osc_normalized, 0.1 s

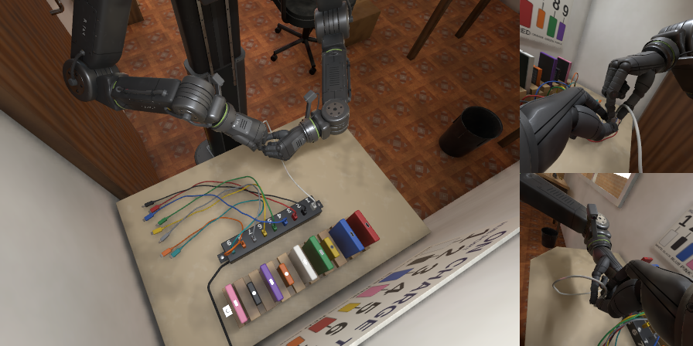R 361 -131 169, -6 22 -97, 79 60 9, 0, tips 13 31 104, 14 49 105, 6 37 59, -8 34 52, -18 34 46. L 364 -125 146, -70 -60 -40, -61 79 -12, 0, tips 17 -33 104, 13 -49 106, 5 -37 56, -9 -35 50, -18 -34 45. Base. Camera 671 -340 759, -35 25 -90, 57 82 1

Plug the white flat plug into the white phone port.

[0.000, 0.000, 0.000, 0.000, 0.000, 0.000, 0.73, 0.000, 0.000, 0.000, 0.000, 0.000, 0.000, -0.006, 0.001, 0.000, 0.000, 0.000, 0.000, 0.000, 0.000, 0.000, 0.000, 0.000, 0.000, 0.000, 0.000, 0.000, 0.99, 0.000, 0.000, 0.000, 0.000, 0.000, 0.000, 0.000, 0.000, 0.000, 0.000, 0.000, 0.000, 0.000, 0.000, 0.000, 0.000, 0.000, 0.000]
